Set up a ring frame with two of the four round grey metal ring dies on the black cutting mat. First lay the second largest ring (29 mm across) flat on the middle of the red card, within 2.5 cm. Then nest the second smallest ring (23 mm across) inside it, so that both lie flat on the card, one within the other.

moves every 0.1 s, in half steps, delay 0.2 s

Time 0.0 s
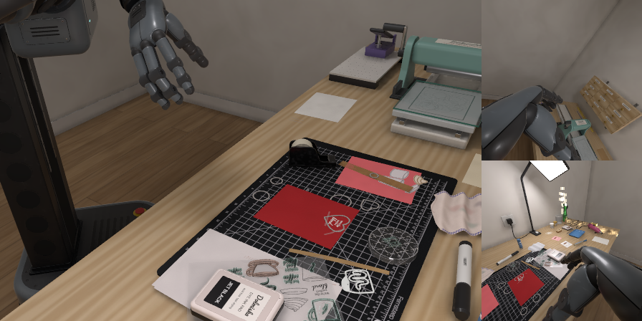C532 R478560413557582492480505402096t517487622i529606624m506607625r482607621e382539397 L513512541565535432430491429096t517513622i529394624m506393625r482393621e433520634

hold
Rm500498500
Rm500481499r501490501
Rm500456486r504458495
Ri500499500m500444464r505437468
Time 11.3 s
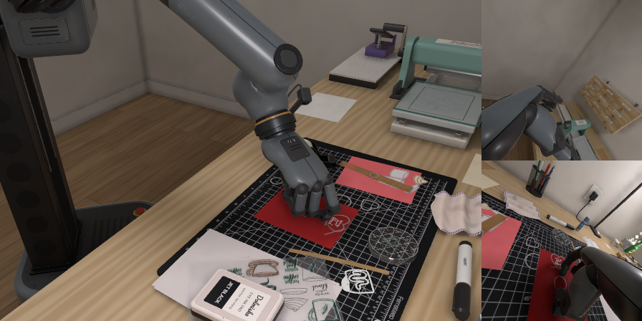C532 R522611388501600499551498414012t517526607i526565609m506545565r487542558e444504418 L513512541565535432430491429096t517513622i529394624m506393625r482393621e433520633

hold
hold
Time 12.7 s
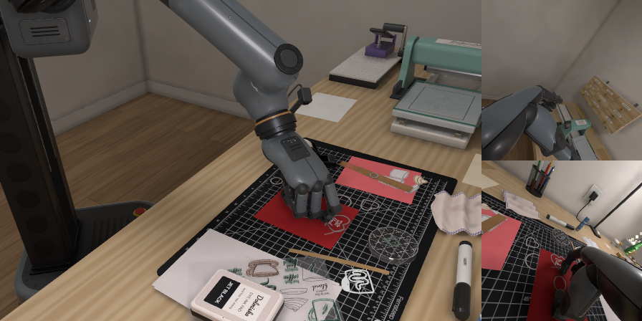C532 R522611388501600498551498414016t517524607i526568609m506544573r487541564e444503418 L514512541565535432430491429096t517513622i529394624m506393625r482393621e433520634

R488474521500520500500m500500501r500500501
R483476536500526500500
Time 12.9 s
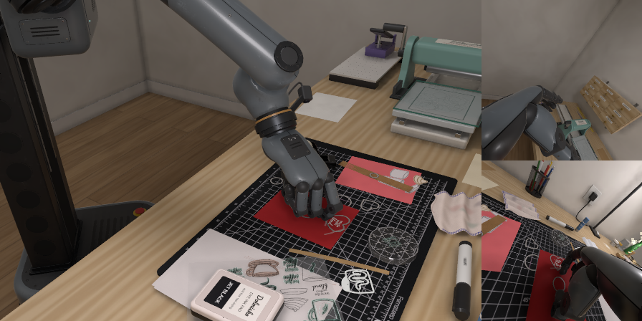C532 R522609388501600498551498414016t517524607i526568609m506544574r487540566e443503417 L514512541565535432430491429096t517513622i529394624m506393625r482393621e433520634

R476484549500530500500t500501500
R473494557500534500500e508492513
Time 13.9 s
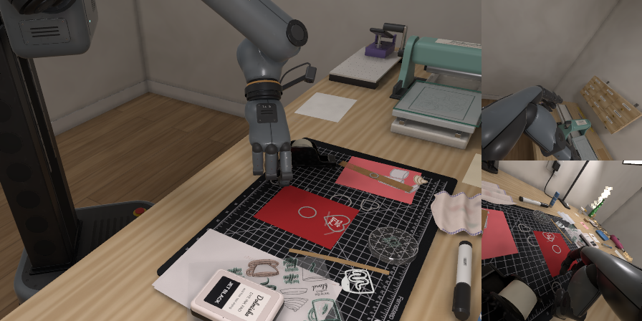C532 R511608411500600498500498400014t517525608i526567609m506544575r487540567e448500425 L514512541565535432430491429096t517513622i529394624m506393625r482393621e433520633

hold
hold
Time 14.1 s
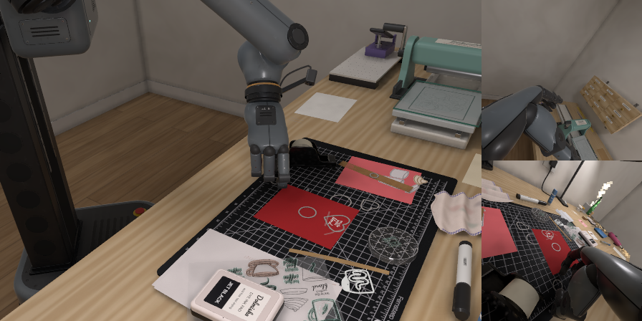C532 R511609411500600498498498400014t517525608i526567609m506544575r487540567e449500425 L514512541565535432430491429096t517513622i529394624m506393625r482393621e433520633

hold
R500504500
R501508503
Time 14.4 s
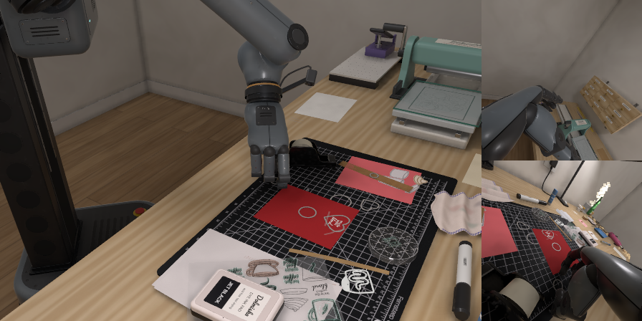C532 R511609411500600498498498400014t517525608i526567609m506544575r487540567e449500425 L514512541565535432430491429096t517513622i529394624m506393625r482393621e433520633

R499510504
R499510502
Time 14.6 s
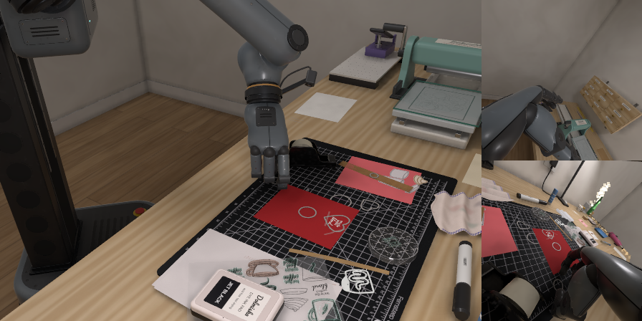C532 R511610411500600498498498400014t517525608i526567609m506544575r487540567e449501425 L513512541565535432430491429096t517513622i529394624m506393625r482393621e433520633

R500512500
R500500500
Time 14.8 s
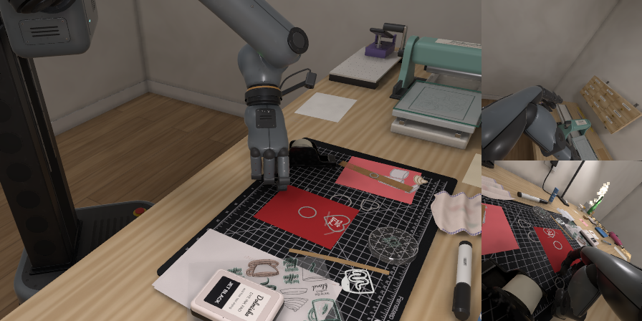C532 R511611412500600498498498400014t517525607i526567609m506544575r487540567e450501426 L514512541565535432430491429096t517513622i529394624m506393625r482393621e433520633

R498498499
hold
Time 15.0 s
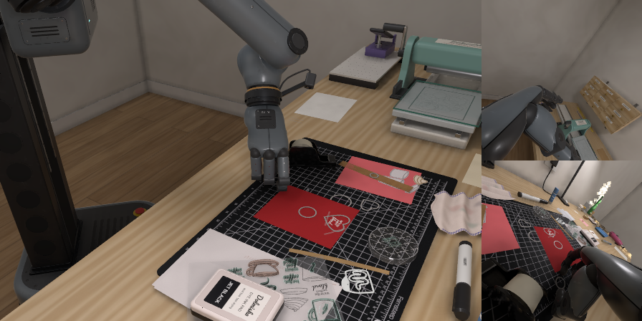C532 R511611412500600498498498400014t517525607i526567609m506544575r487540567e450501426 L513512541565535432430491429096t517513622i529394624m506393625r482393621e433520633

hold
hold
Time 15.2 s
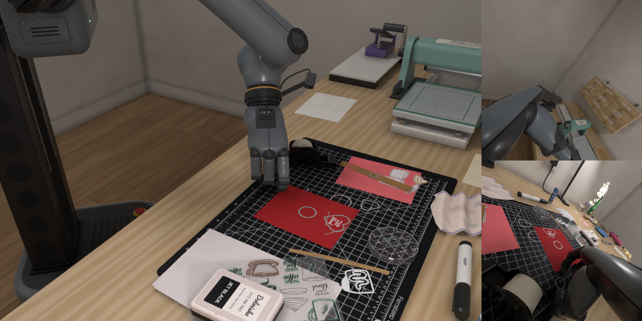C532 R511611412500600498498498400014t517525607i526567609m506544575r487540567e450501426 L514512541565535432430491429096t517513622i529394624m506393625r482393621e433520634

hold
R500502500
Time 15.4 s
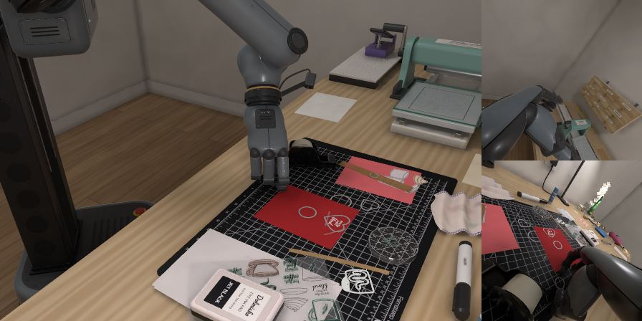C532 R511611412500600498498498400014t517525607i526567609m506544575r487540567e450501426 L513512541565535432430491429096t517513622i529394624m506393625r482393621e433520634

R500504500t500502500i500497499
R500504500t500505500i499495499
hold
Ri499495500
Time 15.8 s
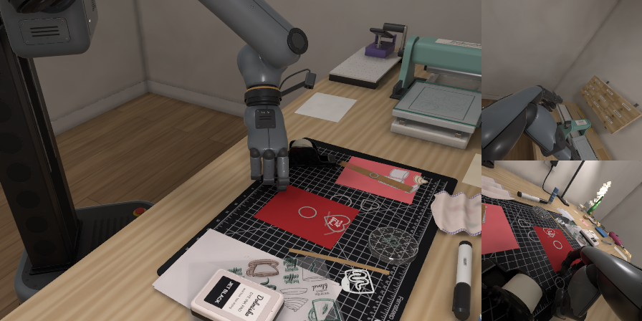C532 R511611412500600498498498400014t517525607i526567609m506544575r487540567e450501426 L513512541565535432430491429096t517513622i529394624m506393625r482393621e433520634

R499504497i499496501
Rt500500501i500498501
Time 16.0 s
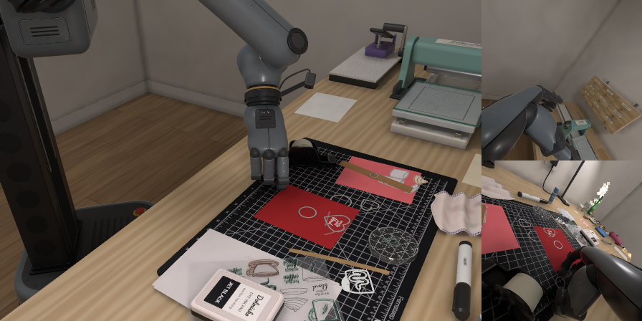C532 R511611412500600498498498400009t517528607i525563608m506544575r487540567e450501426 L513512541565535432430491429096t517513622i529394624m506393625r482393621e433520633

Rt501500500i500499499m500500499r500500499
Rt501502499i500498498m500500497r500500497
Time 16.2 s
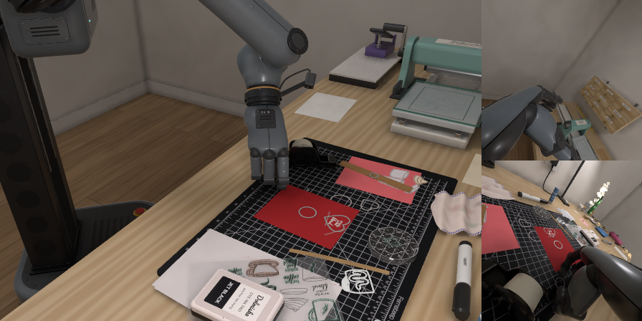C532 R511611412500600499498499400007t517529607i525562609m506544575r487540567e450501426 L513512541565535432430491429096t517513622i529394624m506393625r482393621e433520634

hold
Rt500503499i499495498m500500497r500500497
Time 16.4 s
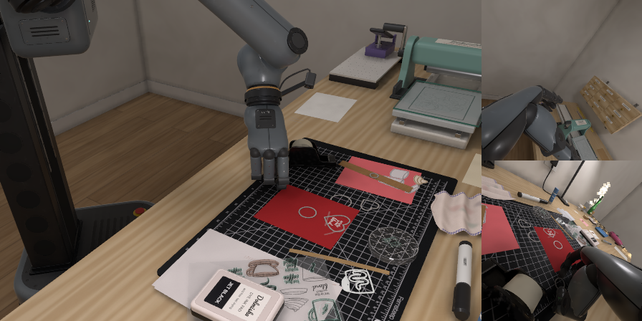C532 R511611412500600498498498400007t517529607i525561609m506544575r487540566e450501426 L513512541565535432430491429096t517513622i529394624m506393625r482393621e433520634

Rm500500497r500500497
Rm500500497r500500497
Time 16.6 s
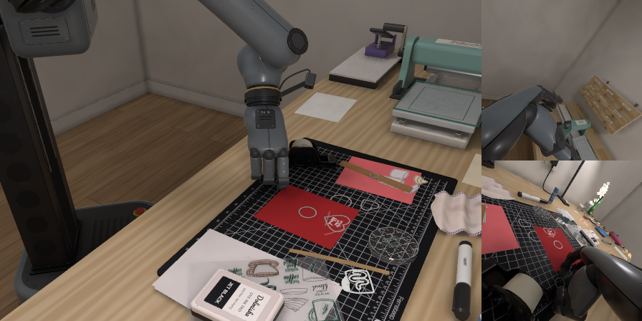C532 R511611412500600498498498400007t517529607i525562609m506544572r487540564e450501426 L513512541565535432430491429096t517513622i529394624m506393625r482393621e433520634

Rm500500497r500500497
hold
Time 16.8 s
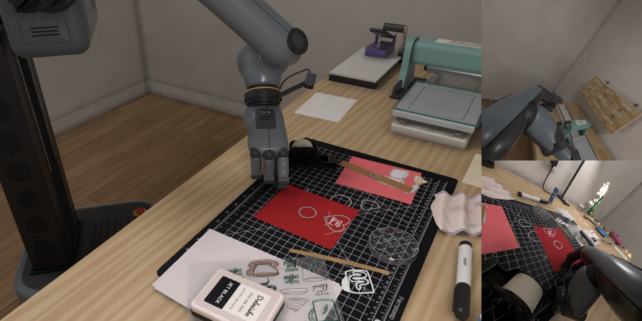C532 R511611412500600498498498400007t517529607i525562609m506544571r487540563e450501426 L513512541565535432430491429096t517513622i529394624m506393625r482393621e433520634

Rm500500497r500501498
hold
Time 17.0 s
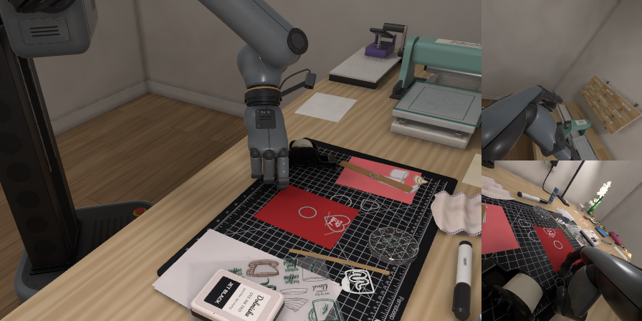C532 R511611412500600498498498400007t517529607i525561609m506544569r487540561e450501426 L513512541565535432430491429096t517513622i529394624m506393625r482393621e433520633

hold
Rm500501499r500501499
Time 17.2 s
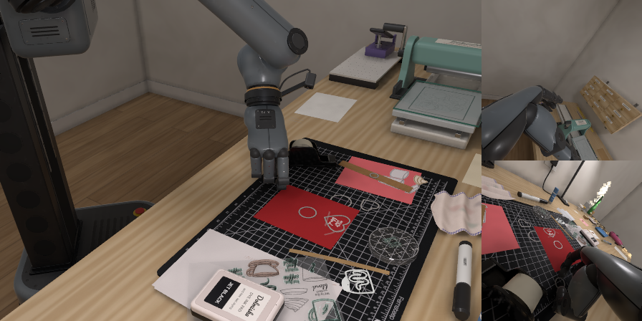C532 R511611412500600498498498400007t517529607i525561609m506544568r487540560e450501426 L513512541565535432430491429096t517513622i529394624m506393625r482393621e433520633

R500502500
R500494500
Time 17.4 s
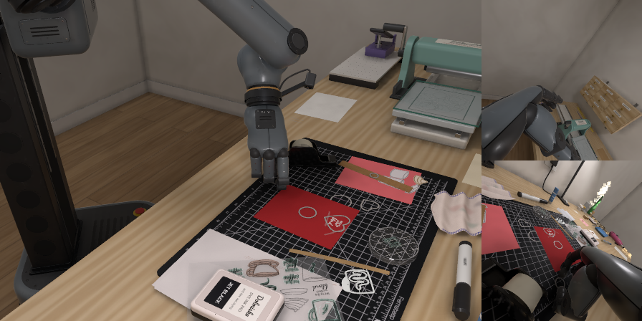C532 R511611412500600498498498400007t517529607i525561609m506544566r487541559e450501426 L513512541565535432430491429096t517513622i529394624m506393625r482393621e433520633

R501486496500496500500
R505478486500488500500
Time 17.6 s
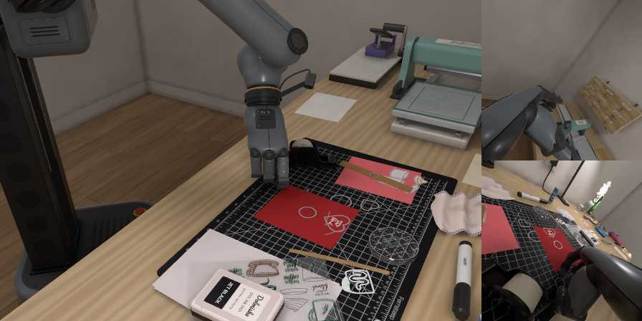C532 R511611412500600498498498400008t517529607i525561609m506545566r487542558e450501426 L513512541565535432430491429096t517513622i529394624m506393625r482393621e433520633

R510478475500480500500
R518482459500472500500
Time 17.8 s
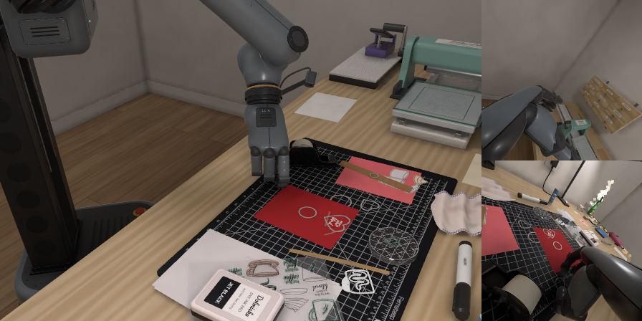C532 R511610411500600498499498400008t517529607i525561609m506545565r487542558e449500425 L514512541564535432430491429096t517513622i529394624m506393625r482393621e433520634

R526490448500468500500
R528496441500466500500
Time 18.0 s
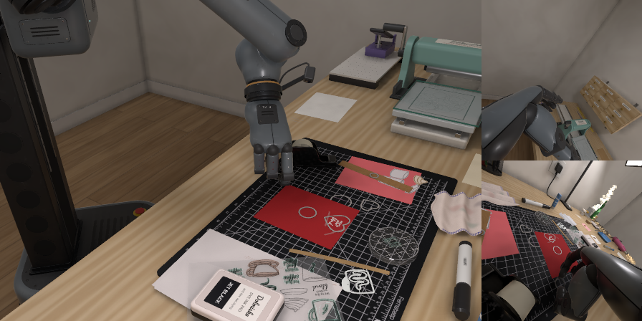C532 R512607409500600499507499400008t517529607i525561609m506545565r487542558e446499423 L513512541565535432430491429096t517513622i529394624m506393625r482393621e433520634

R527500439500464500500
R528504441498466499500
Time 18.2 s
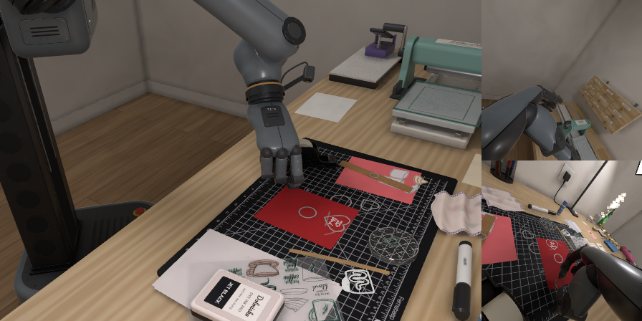C532 R515606403500600499519499402008t517529607i525561609m506545565r487542558e444500420 L513512541565535432430491429096t517513622i529394624m506393625r482393621e433520634

R524510451498468499500
R516514465500472500500
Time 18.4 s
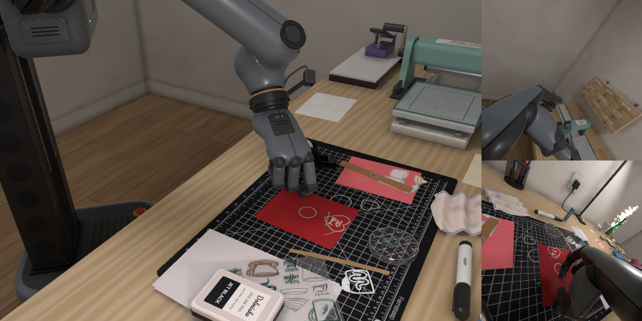C532 R518606396500600499532499405008t517529607i525561609m506545565r487542558e441501417 L514512541564535432430491429096t517513622i529394624m506393625r482393621e433520634

R510514478500480500500
R505510489e507502504
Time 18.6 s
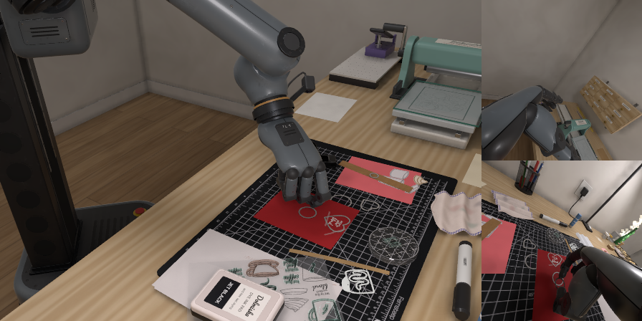C532 R520607391500600498543498410008t517529607i525561609m506545565r487542558e441503415 L513512541565535432430491429096t517513622i529394624m506393625r482393621e433520634

R501506498e509498508
R501500503501500498500e505496506
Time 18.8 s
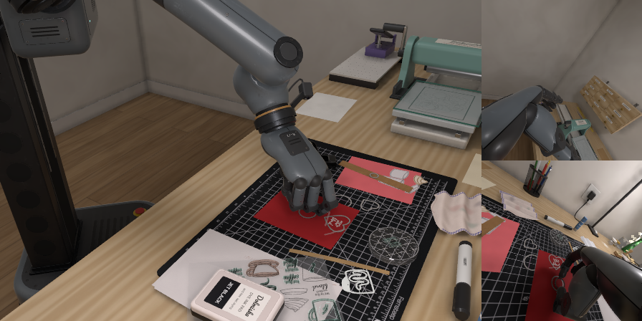C532 R522609388500600499551499414008t517529607i525561609m506545565r487542558e440505414 L514512541565535432430491429096t517513622i529394624m506393625r482393621e433520634

Re501496503
R500500500
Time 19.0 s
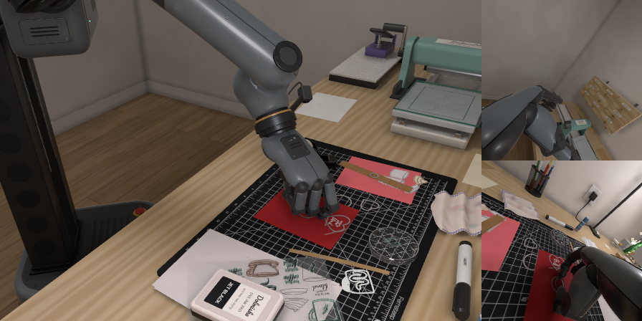C532 R522610387500600499551499414008t517529607i525561609m506545565r487542558e441504415 L514512541565535432430491429096t517513622i529394624m506393625r482393621e433520634

hold
hold
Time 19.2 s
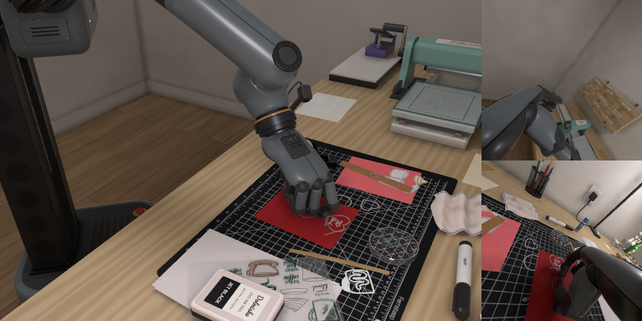C532 R522609388501600499552499414008t517529607i525561609m506545565r487542558e442504416 L514512541565535432430491429096t517513622i529394624m506393625r482393621e433520634

hold
hold
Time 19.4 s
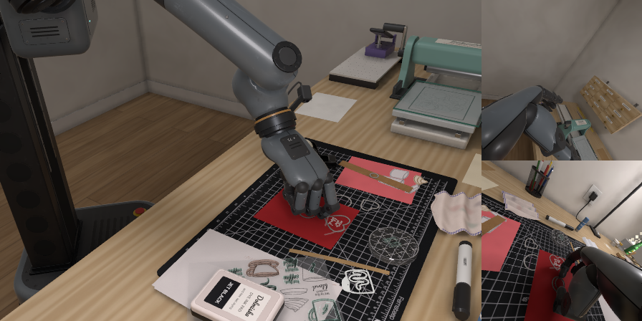C532 R522610388501600499551499414008t517529607i525561609m506545565r487542558e442504416 L514512541565535432430491429096t517513622i529394624m506393625r482393621e433520633

R500500500
R500502500
R502506501
R502510501
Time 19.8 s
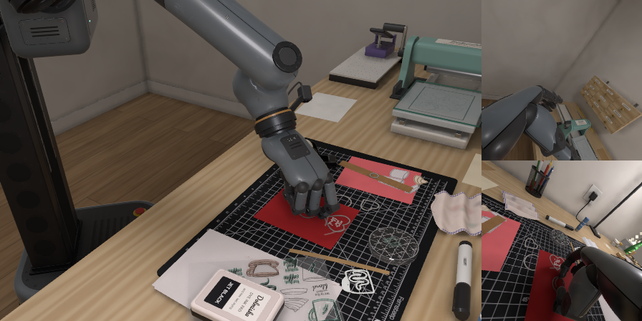C532 R522610388501600499551499414008t517529607i525561609m506545565r487542558e442504416 L513512541565535432430491429096t517513622i529394624m506393625r482393621e433520633

R500510500
R500500500
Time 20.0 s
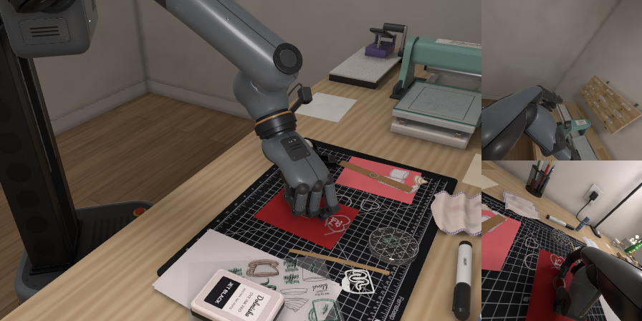C532 R522611388501600499551499414008t517529607i525561609m506545565r487542558e442504416 L513512541565535432430491429096t517513622i529394624m506393625r482393621e433520633

hold
hold
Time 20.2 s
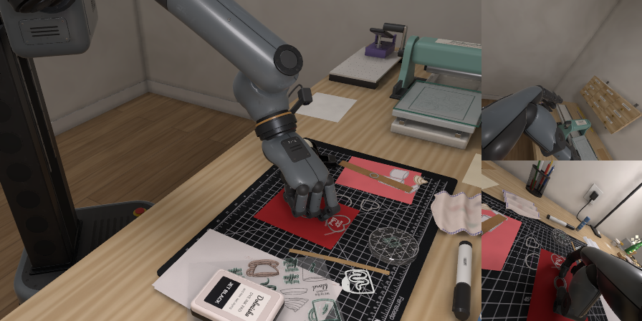C532 R522611388501600499551499414008t517529607i525561609m506545565r487542558e443504417 L513512541565535432430491429096t517513622i529394624m506393625r482393621e433520633

R498500499
hold
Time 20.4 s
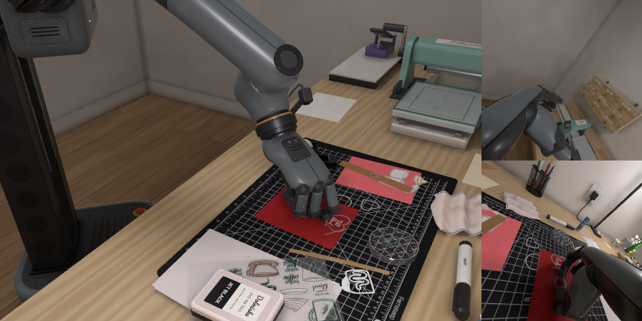C532 R522611388501600499551499414008t517529607i525561609m506545565r487542558e443504416 L514512541565535432430491429096t517513622i529394624m506393625r482393621e433520633

hold
R500500500
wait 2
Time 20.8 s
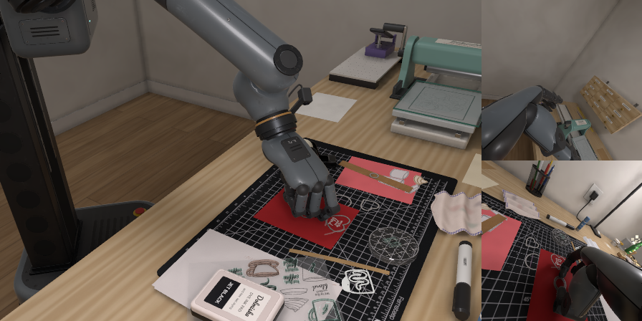C532 R522611388501600499551499414008t517529607i525561609m506545565r487542558e443504416 L513512541565535432430491429096t517513622i529394624m506393625r482393621e433520633

R498498499
hold
hold
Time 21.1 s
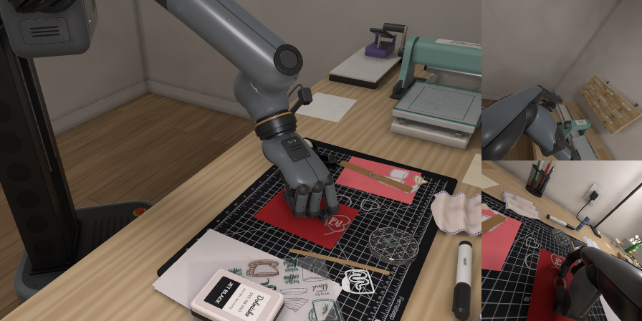C532 R522611388501600499551499414008t517529607i525561609m506545565r487542558e443504416 L513512541565535432430491429096t517513622i529394624m506393625r482393621e433520633

R500504500
R500508500
